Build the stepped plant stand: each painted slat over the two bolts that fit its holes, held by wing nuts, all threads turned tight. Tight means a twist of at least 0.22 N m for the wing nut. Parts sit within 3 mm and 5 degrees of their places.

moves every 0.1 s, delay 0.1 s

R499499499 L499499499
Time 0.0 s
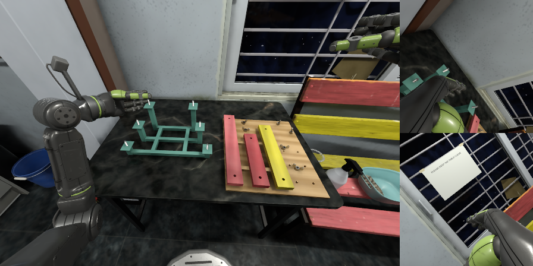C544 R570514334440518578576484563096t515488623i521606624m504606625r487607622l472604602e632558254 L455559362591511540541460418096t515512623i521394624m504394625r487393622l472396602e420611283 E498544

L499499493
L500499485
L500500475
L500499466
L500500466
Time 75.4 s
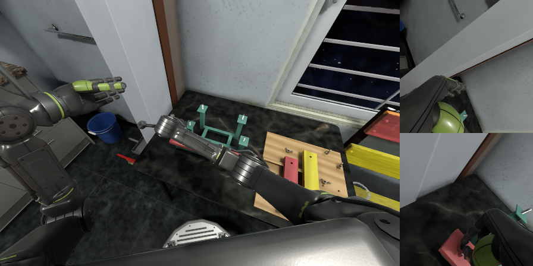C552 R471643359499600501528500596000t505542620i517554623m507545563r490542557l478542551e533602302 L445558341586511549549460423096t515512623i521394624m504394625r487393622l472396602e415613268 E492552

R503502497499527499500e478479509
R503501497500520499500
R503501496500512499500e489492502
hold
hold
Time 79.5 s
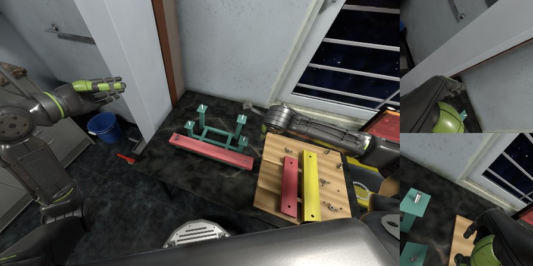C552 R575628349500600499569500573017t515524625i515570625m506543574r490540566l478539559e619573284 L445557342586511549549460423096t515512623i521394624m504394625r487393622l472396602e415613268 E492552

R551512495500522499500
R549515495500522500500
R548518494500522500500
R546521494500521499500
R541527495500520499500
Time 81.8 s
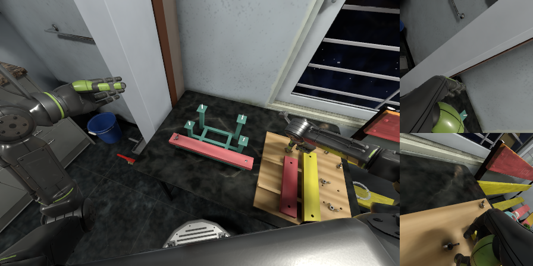C552 R611653348500600499597501523017t515524625i515570625m506543574r490540566l478539559e620577279 L445557342586511549549460423096t515512623i521394624m504394625r487393622l472396602e414613268 E492552

R497514506
R499514502
R499512500
R499506499
hold
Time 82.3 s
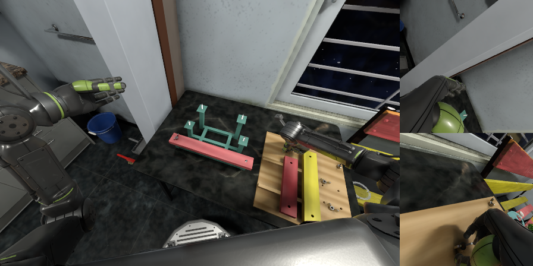C552 R610660350499600500597501523017t515524625i515570625m506543574r490540566l478539559e618581280 L445557341586511549549460423096t515512623i521394624m504394625r487393622l472396602e414613268 E492552

hold
R499499499t500505500i500495500
hold
Rt500505500i500495500
Rt500505500i501494500
Rt500504500
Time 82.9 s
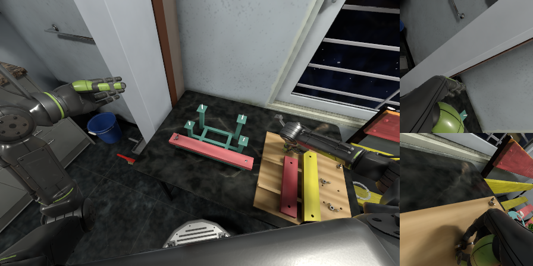C552 R610660350499600500597501523010t515529625i515565626m506543574r490540566l478539559e618581280 L445557342586511549549460423096t515512623i521394624m504394625r487393622l472396602e414613268 E492552

Rt500504500i501494500
Rt499505500i500494500
Ri500494500
Rt500502499i500497499
Rt501506498i501493497m500500499r500500498l501500499
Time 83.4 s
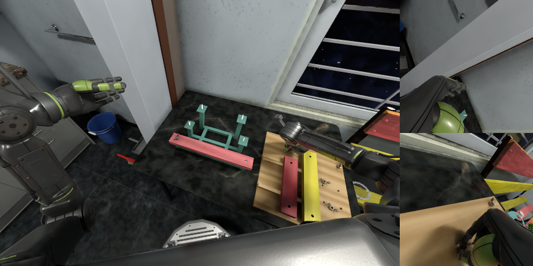C552 R610660350499600500597501523003t515533625i515560627m506543574r490540566l478539559e618581281 L445557342586511549549460423096t515512623i521394624m504394625r487393622l472396602e414613268 E492552

Rt501508497i501492497m500500497r500500497l501500497
Rt501509498i501492498
Rm500500497r500500497
Rm500500497r500500497l501500498
Rm500500497l501501498
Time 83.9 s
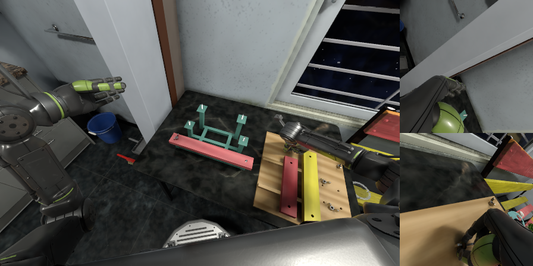C552 R610660350499600500597501523002t515534625i516559626m506544570r490540562l479539556e618581281 L445557342586511549549460423096t515512623i521394624m504394625r487393622l472396602e415613268 E492552

Rm500500497r500500497l500501498
hold
R500498499m500500497r500501498l500501498
R500496499
R500490499
R499483499m500501498r500501499
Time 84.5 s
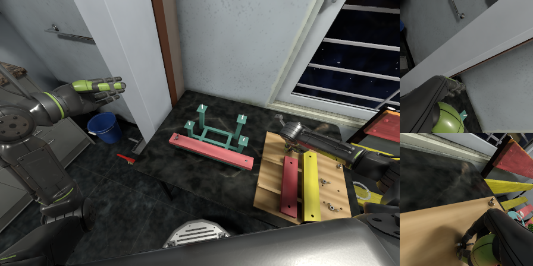C552 R610658350499600500597501524002t515534625i516559626m506544566r490541559l479541553e618580280 L445558342586511549549460423096t515512623i521394624m504394625r487393622l472396602e414613268 E492552

R496478498500494500500
R489474495500484500500
R483474493500475500500
R479478491500469500500
R477483491500466500500
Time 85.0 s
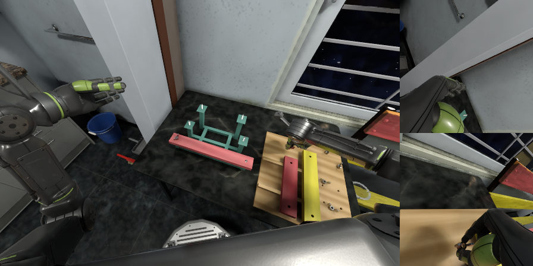C552 R604647348499600499584501554003t515534625i516559626m507545564r490542558l479541553e624571274 L445557341586511549549460423096t515512623i521394624m504394625r487393622l472396602e414613268 E492552

R476485491501465500500
R476486491501465500500
R476487490500465500500
R476489490500465500500
R477489490500465500500
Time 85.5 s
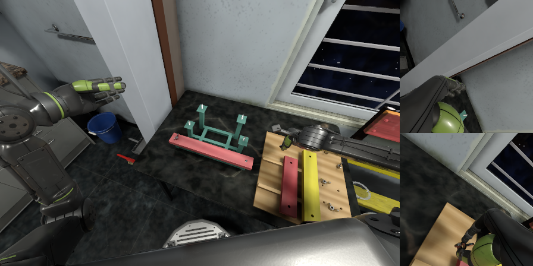C552 R592640343500600499534501594003t515534625i516559626m507545564r490542558l479541553e629560266 L445557342586511549549460423096t515512623i521394624m504394625r487393622l472396602e414613268 E492552

R477490490500465500500
R477490491501465500500
R476491491501465500500
R476491491500465500500
R477492491500466500500
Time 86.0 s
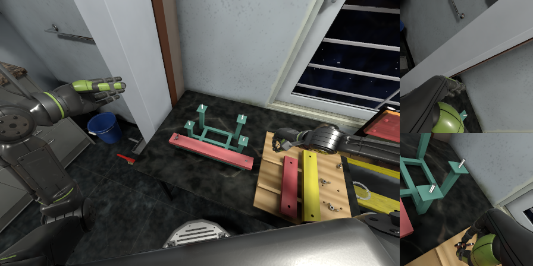C552 R579636338500600499470501595003t515534625i516559626m507545564r490542558l479541553e631553263 L445557342586511549549460423096t515512623i521394624m504394625r487393622l472396602e414613269 E492552

R479492492500467500500
R479493492500467500500
R478494491501466500500
R476494490501465500500
R476495490500464500500
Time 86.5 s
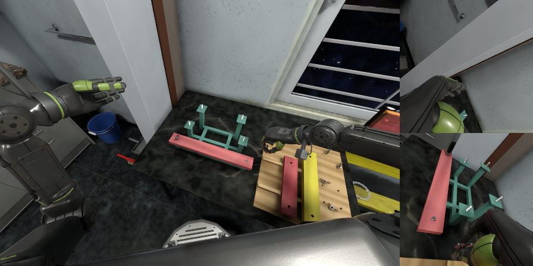C552 R568633334500600500420500560003t515534625i516559626m507545564r490542558l479541553e630556265 L445557342586511549549460423096t515512623i521394624m504394625r487393622l472396602e414613269 E492552

R475496490499464500500
R476496491500464500500e491519521
R476498491500465500500e489518524
R477500491500466500500
R479503491500470500500
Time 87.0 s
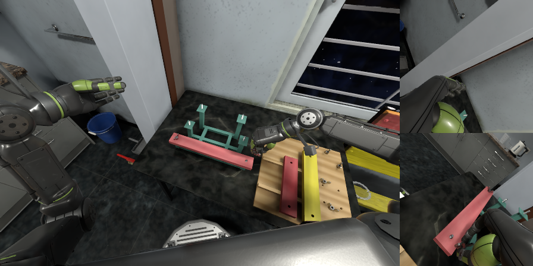C552 R555632329499600499400499498003t515534625i516559626m507545564r490542558l479541553e625566276 L445557342586511549549460423096t515512623i521394624m504394625r487393622l472396602e414613269 E492552

R485506493500477500500
R490507495500486500500
R495504497500494500500
R499500499
hold
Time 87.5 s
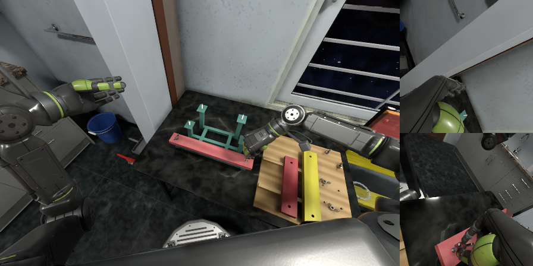C552 R551634328499600499403499475003t515534625i516559626m507545564r490542558l479541553e621571282 L445557341586511549549460423096t515512623i521394624m504394625r487393622l472396602e414613269 E492552

hold
R499500499
R499502499
R499504499
R499504500
R499504500
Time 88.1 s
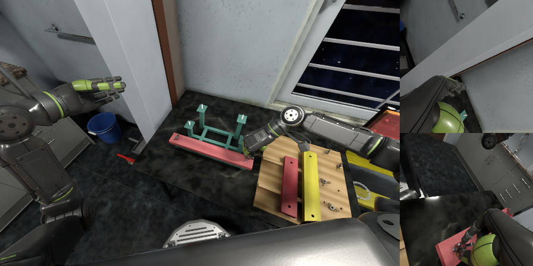C552 R551636328499600499403499475003t515534625i516559626m507545564r490542558l479541553e621572282 L445557342586511549549460423096t515512623i521394624m504394625r487393622l472396602e414613269 E492552

R499504500
R500504499
R500504499
R499504500
R499504500
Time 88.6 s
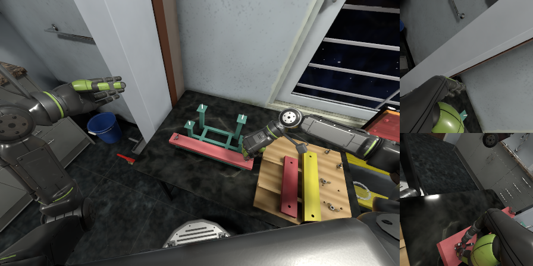C552 R551639328499600499403499475003t515534625i516559626m507545564r490542558l479541553e620574282 L445557342586511549549460423096t515512623i521394624m504394625r487393622l472396602e414613269 E492552

R499504499
R499504498t499508497i501491497r500501499
R499504499
R500504499
R500504499
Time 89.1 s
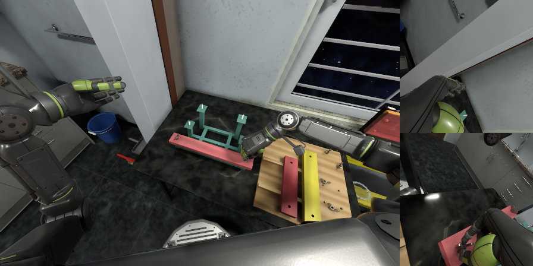C552 R551641328499600499403499475003t514534624i516559626m507545564r490542557l479541553e619575282 L445557342586511549549460423096t515512623i521394624m504394625r487393622l472396602e414613269 E492552

R500504499
R500503499
R500499499t502507498
hold
hold
hold
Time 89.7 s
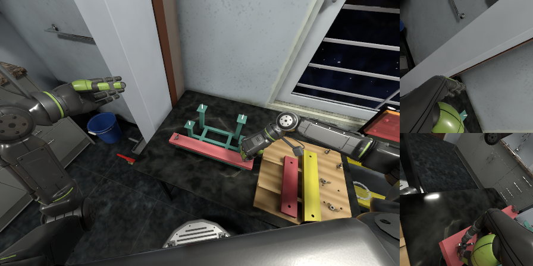C552 R551642328499600499403499475003t514534624i516559626m507545564r490542557l479541553e619575282 L445557342586511549549460423096t515512623i521394624m504394625r487393622l472396602e415613269 E492552

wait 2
R501499499i501492497
Rt501503499i501496499
R501498499500500499500t500499500i500499500
R502497499t500497500i500502500
R503496499t500495500i499503499
R504496499501500500500t500488500i499511499m500500502r500500502l500499502
R504496501t501491501i500511499m500501504r500498503
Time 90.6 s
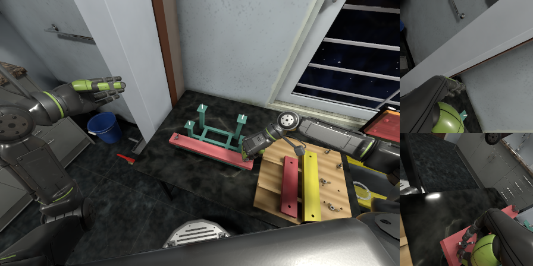C552 R552641328500600499403500475011t514529624i515566626m507545564r490542558l479541553e620574282 L445557342586511549549460423096t515512623i521394624m504394625r487393622l472396602e414613269 E492552

R503497506501500499500i500509499m500499506r500497504l501497503
R504498511i500502500m500499506r500498504l501498503
R506498511t500499500i500498500m500499505r500499503
R509499509m500500504l500500502
R514499506i500495500r500500502
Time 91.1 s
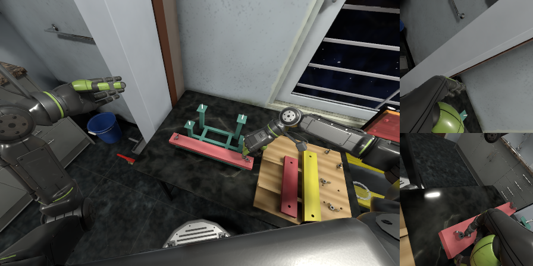C552 R555641333500600500403500475022t515523625i515576626m507544573r490540563l479538557e619575283 L445557342586511549549460423096t515512623i521394624m504394625r487393622l472396602e415613269 E492552

R517499501i500493500l500500501
R517499494r500500502l500500501
R515500488i501491499
R509500482i502492499l500501501
R500500479r500501501
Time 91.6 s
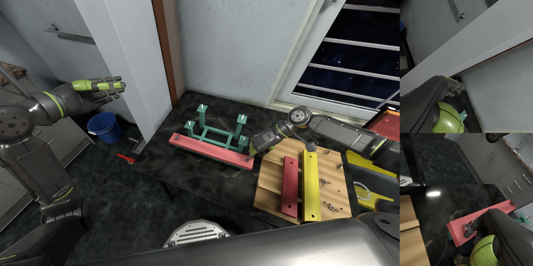C552 R562641330501600500403501475019t515522625i515569625m507544574r491540565l479538559e623571278 L445557341586511549549460423096t515512623i521394624m504394625r487393622l472396602e414613268 E492552

R491500482l500501501
R485499489i500501500
R482499496i499504500
R483499501
R487499507
